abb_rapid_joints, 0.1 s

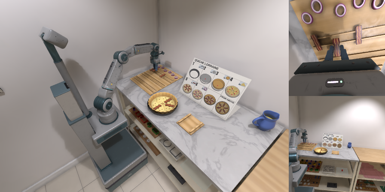R joints -22 44 -23 61 16 78 8, 682 115 63, 0 0 -100, -12 -99 0, 21. Torso joints 376. Base. Camera -109 -882 820, 40 64 -65, 80 -60 -10
MoveAbsJ [-22.0,44.0,-22.9,61.2,16.1,77.9,8.3], vmax, fine, tool0;
g_MoveTo 21.1;
Set_torso [376.0];
Set_base [0.0,0.0,0.0];

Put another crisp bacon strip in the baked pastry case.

MoveAbsJ [-22.1,36.6,-25.3,72.5,15.4,74.5,10.8], vmax, fine, tool0;
g_MoveTo 18.1;
Set_base [0.1,0.0,0.0];
